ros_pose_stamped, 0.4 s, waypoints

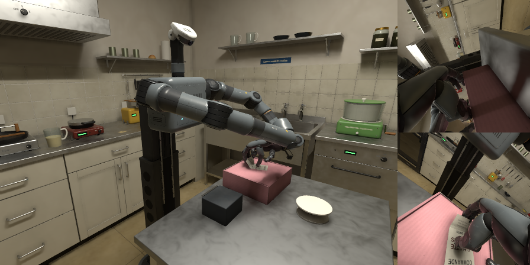R 396 123 110, -8 -2 -100, -99 10 8, 43, tips 16 19 123, 26 75 124, 6 82 124, -15 75 121. L 396 236 94, -14 -92 -36, 99 -10 -14, 57, tips 14 -12 123, 27 -85 125, 6 -85 124, -16 -85 121. Base. Camera 727 -779 512, -56 78 -26, 81 58 -1
right_pose: {position: {x: 0.3959, y: 0.1235, z: 0.1099}, orientation: {x: 0.669, y: -0.742, z: -0.022, w: 0.036}}
right_gripper: {position: 0.0430}
right_thumb: {thumb_x: 0.0164, thumb_y: 0.0188, thumb_z: 0.1235}
right_index: {index_x: 0.0261, index_y: 0.0748, index_z: 0.1245}
right_middle: {middle_x: 0.0056, middle_y: 0.0818, middle_z: 0.1241}
right_ring: {ring_x: -0.0151, ring_y: 0.0749, ring_z: 0.1213}
left_pose: {position: {x: 0.3960, y: 0.2360, z: 0.0939}, orientation: {x: 0.584, y: 0.581, z: -0.457, w: 0.336}}
left_gripper: {position: 0.0566}
left_thumb: {thumb_x: 0.0144, thumb_y: -0.0118, thumb_z: 0.1230}
left_index: {index_x: 0.0270, index_y: -0.0849, index_z: 0.1249}
left_middle: {middle_x: 0.0056, middle_y: -0.0849, middle_z: 0.1243}
left_ring: {ring_x: -0.0160, ring_y: -0.0851, ring_z: 0.1209}
base: {forward: 0.0000, left: 0.0000, turn_left: 0.000}

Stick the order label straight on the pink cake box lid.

right_pose: {position: {x: 0.4025, y: 0.1231, z: 0.1019}, orientation: {x: 0.671, y: -0.739, z: -0.032, w: 0.053}}
right_gripper: {position: 0.0630}
right_thumb: {thumb_x: 0.0164, thumb_y: 0.0092, thumb_z: 0.1235}
right_index: {index_x: 0.0273, index_y: 0.0843, index_z: 0.1245}
right_middle: {middle_x: 0.0056, middle_y: 0.0911, middle_z: 0.1240}
right_ring: {ring_x: -0.0163, ring_y: 0.0844, ring_z: 0.1213}
left_pose: {position: {x: 0.3964, y: 0.2361, z: 0.0911}, orientation: {x: 0.584, y: 0.582, z: -0.455, w: 0.335}}
left_gripper: {position: 0.0592}
left_thumb: {thumb_x: 0.0168, thumb_y: -0.0097, thumb_z: 0.1234}
left_index: {index_x: 0.0268, index_y: -0.0839, index_z: 0.1249}
left_middle: {middle_x: 0.0056, middle_y: -0.0844, middle_z: 0.1243}
left_ring: {ring_x: -0.0156, ring_y: -0.0853, ring_z: 0.1209}
base: {forward: 0.0001, left: 0.0000, turn_left: 0.000}
